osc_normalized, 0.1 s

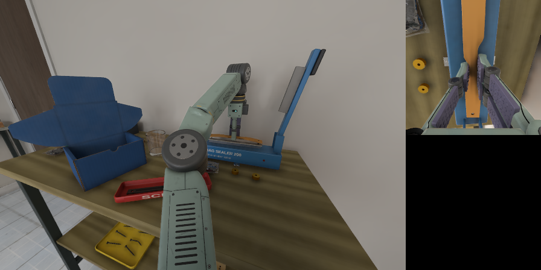R 815 -33 1180, 8 -2 -100, 98 -17 9, 11. Base. Camera 248 15 1386, 93 15 -35, 16 -99 0

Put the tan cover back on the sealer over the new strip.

[-0.001, 0.002, -0.026, -0.009, 0.020, 0.003, 0.53, 0.000, 0.000, 0.000]
